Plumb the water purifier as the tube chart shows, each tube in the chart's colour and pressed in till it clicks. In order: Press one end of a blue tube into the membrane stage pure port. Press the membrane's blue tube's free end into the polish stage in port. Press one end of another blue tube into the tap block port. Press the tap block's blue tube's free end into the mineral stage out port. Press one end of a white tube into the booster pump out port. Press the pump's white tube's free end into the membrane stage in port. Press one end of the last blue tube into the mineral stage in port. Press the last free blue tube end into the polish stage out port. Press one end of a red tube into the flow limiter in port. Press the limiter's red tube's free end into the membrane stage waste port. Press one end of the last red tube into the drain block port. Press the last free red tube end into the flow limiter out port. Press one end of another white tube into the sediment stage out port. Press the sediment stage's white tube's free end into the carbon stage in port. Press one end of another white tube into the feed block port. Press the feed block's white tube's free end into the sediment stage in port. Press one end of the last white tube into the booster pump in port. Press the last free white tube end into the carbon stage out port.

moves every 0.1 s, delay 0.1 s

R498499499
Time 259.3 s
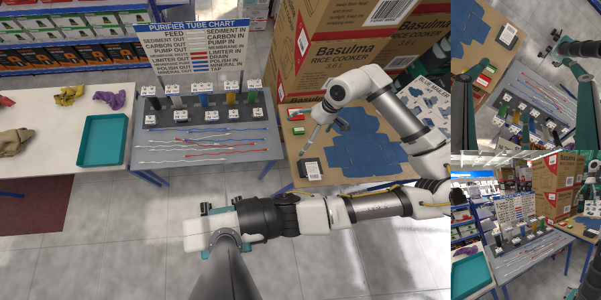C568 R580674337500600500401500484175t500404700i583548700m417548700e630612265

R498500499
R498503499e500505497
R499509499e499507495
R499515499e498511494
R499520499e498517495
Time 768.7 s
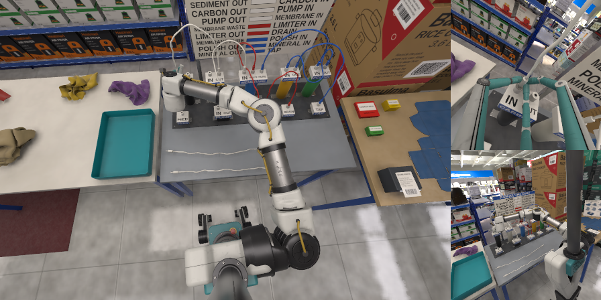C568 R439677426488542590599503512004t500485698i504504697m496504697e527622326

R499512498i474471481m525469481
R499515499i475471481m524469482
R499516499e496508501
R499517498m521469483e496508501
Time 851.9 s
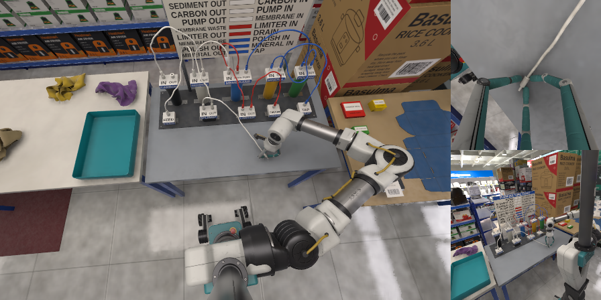C568 R551737337500600500580500560021t500483700i514508699m485509699e622637292

Rt500501500i500499500m504497500
hold
Rt500508497i491494496m507495497
Rt500516494i481489492m514491493
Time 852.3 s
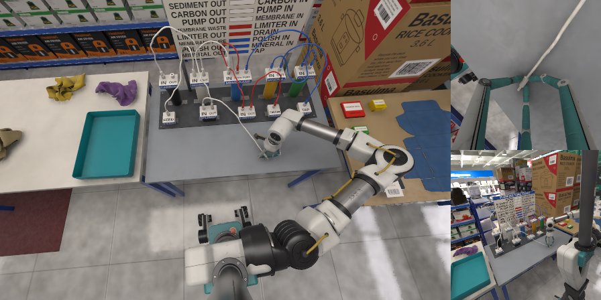C568 R551737337500600500580500560016t500484700i513508700m488507700e622637292

Rt500522492i475485489m520488490
Ri478485490m518488491
R499500500497500497500
R498501502491500493500
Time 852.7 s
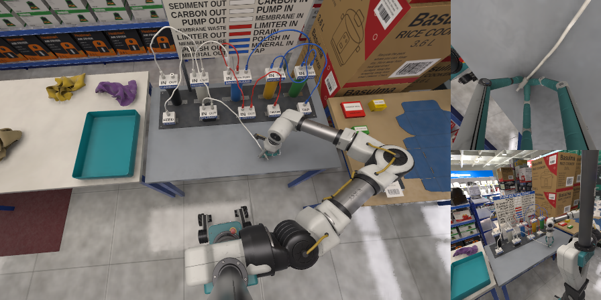C568 R551737337500600500580500560007t500486699i504507697m496506696e622637292

R496501504485500489500i484485491
R495502504482500486500
R495502504481500485500
R496503504481500485500
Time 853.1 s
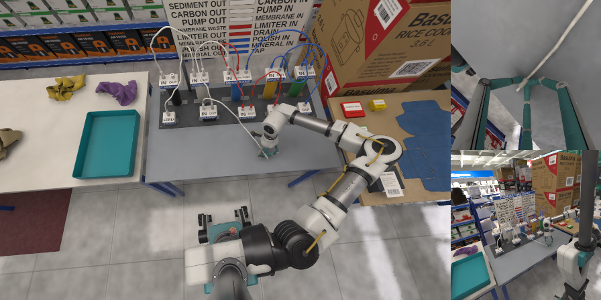C568 R551737337510599487580500560006t500487699i504507697m496506696e614635302

R496503503481500484500
R497504503481500484500
R497504502481500484500
R497504502481500485500
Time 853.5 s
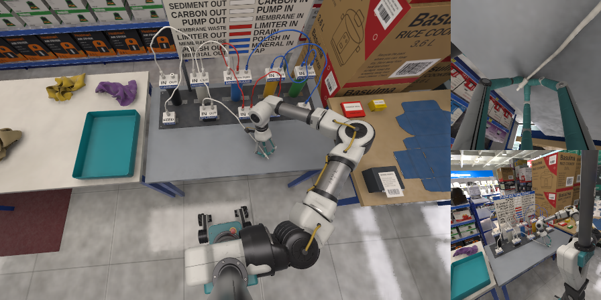C568 R551737337526590466580500560006t500487699i504507697m496506696e599636315

R497504501484500487500
hold
hold
hold
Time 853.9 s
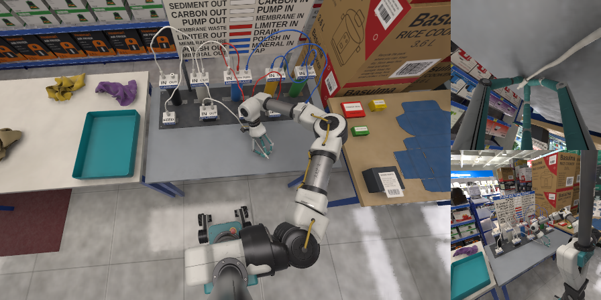C568 R551737337538577449580500560006t500487699i503508697m495506696e585640323

hold
hold
R499499499
hold
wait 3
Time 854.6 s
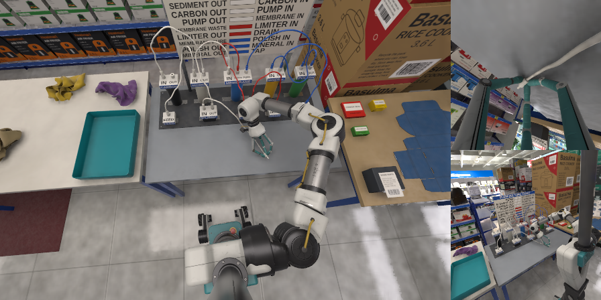C568 R551737337539577449580500560006t500487699i503508697m495506696e584641323

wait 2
Rm514488492
Rt500513496i490490495m510492495
Rt500504499i498497499m502498499
Rt500499500i502500500m498500500
Rt500499500i503501500m497500500
Rt500498500i504501500m497501500
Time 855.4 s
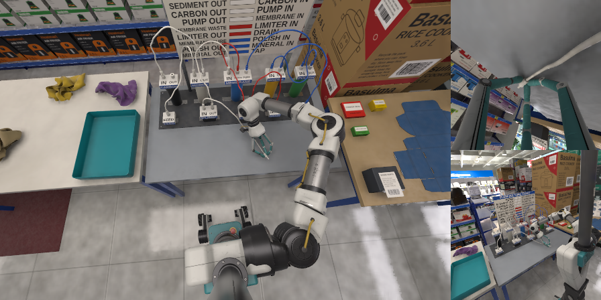C568 R551737337539577449580500560009t500486699i503508697m493507697e584640323

Rt500498500i505501501
Rt500494500i511504502m494503501
Rt500492500i516504503m492503502
Ri520504504m492503502
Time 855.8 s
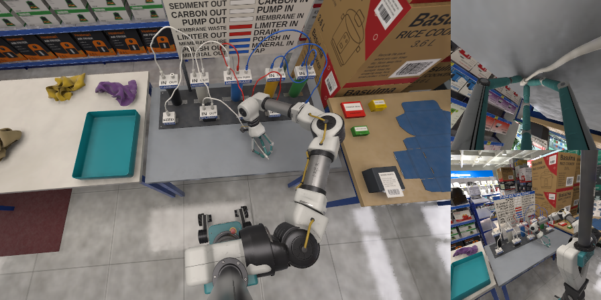C568 R551737337539577449580500560014t500482699i504509696m490508697e584641323

Rt500499500i522504504m494502501
R499498501i524504505m497501501
R496491505501500501500i525504505
R494484508503500503500i526505506
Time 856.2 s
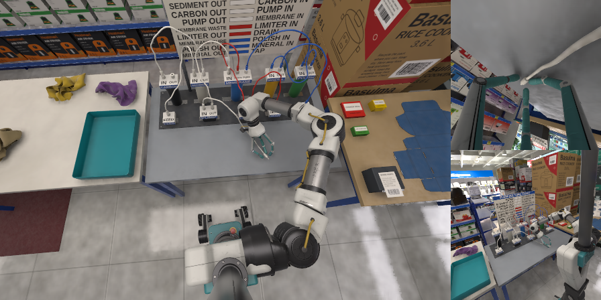C568 R551737337539577449580500560025t500477699i509510696m481511699e584640324

R498482504508500506500i525505505
R505484497512500510500
R511486490516500512500i511503502
R513487487517500513500i503502501
